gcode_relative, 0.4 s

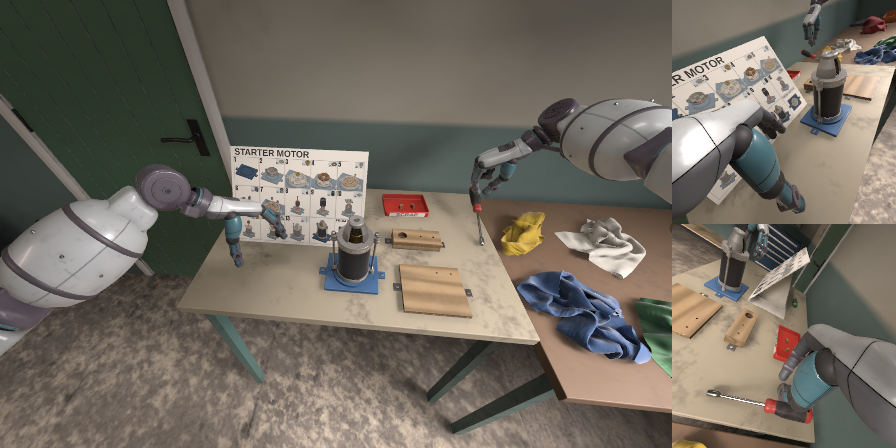R 904 -400 142, -1 0 -100, 18 98 -1, 0, tips 18 45 150, 25 70 153, 9 56 78. L 619 244 125, -18 -25 -95, -81 58 1, 111, tips 21 8 153, 34 -123 155, 9 -124 154. Base. Camera 207 7 610, 72 7 -69, 9 -100 0

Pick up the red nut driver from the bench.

T1 G91 G1 X31.8 Y-3.5 Z-59.5 A-1.9 B-10.4 C0.4 S0.0
T1 M100 (thumb) -0.7 -1.8 2.8
T1 M100 (index) -1.1 3.7 2.7
T1 M100 (middle) 0.0 -2.1 15.1
T2 G91 G1 X0.0 Y0.0 Z0.0 A0.0 B0.0 C0.0 S110.9
